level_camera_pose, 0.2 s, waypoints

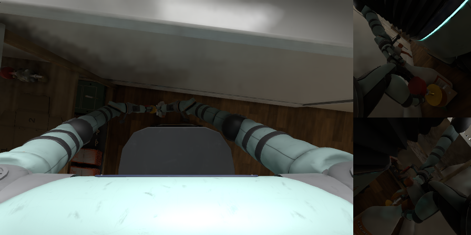R -86 806 43, -39 92 6, -92 -39 -5, 26, tips 11 18 104, 18 55 105, 4 58 105. L -187 848 43, 27 96 9, -96 27 -1, 44, tips 13 -11 104, 17 -67 105, 3 -68 105. Base. Head 0 62. Camera 1036, 0 100 -1, 100 0 0
R479702261461592506408461495026t500500500i500500500m500500500 L453712261527596509404527499044t500500500i500500500m500500500 B500500500 E500500

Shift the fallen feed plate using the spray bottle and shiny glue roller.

R478700261459591506409459495010t506534487i498482493m500486493 L454710261529595509404529499029t503463488i499523494m501515496
